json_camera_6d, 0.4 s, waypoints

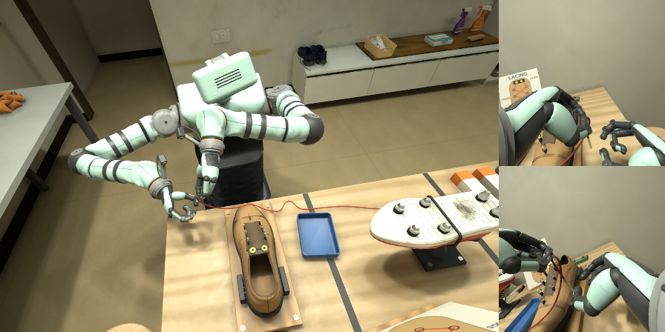R -137 117 698, 98 19 5, -10 71 -70, 7, tips 14 26 91, 15 53 92, 5 36 62. L -127 78 653, -36 88 29, -43 -44 79, 0, tips 15 -34 90, 16 -45 91, 5 -38 54. Base. Camera 705, -6 -67 -74
{"right": {"position": [-0.137, 0.117, 0.698], "rotation": [0.166, -0.677, -0.717, -0.103, 0.711, -0.696], "gripper": 0.007, "thumb": [0.014, 0.026, 0.091], "index": [0.015, 0.053, 0.092], "middle": [0.005, 0.036, 0.062]}, "left": {"position": [-0.127, 0.078, 0.653], "rotation": [-0.829, -0.162, -0.536, -0.426, -0.438, 0.792], "gripper": 0.000, "thumb": [0.015, -0.034, 0.090], "index": [0.016, -0.045, 0.091], "middle": [0.005, -0.038, 0.054]}, "base": [0.000, 0.000, 0.000]}

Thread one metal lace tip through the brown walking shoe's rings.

{"right": {"position": [-0.115, 0.119, 0.700], "rotation": [0.161, -0.689, -0.707, -0.104, 0.700, -0.706], "gripper": 0.006, "thumb": [0.014, 0.026, 0.091], "index": [0.014, 0.053, 0.091], "middle": [0.005, 0.037, 0.063]}, "left": {"position": [-0.126, 0.079, 0.653], "rotation": [-0.829, -0.162, -0.536, -0.426, -0.438, 0.791], "gripper": 0.000, "thumb": [0.015, -0.036, 0.088], "index": [0.016, -0.042, 0.090], "middle": [0.005, -0.038, 0.054]}, "base": [0.000, 0.000, 0.000]}
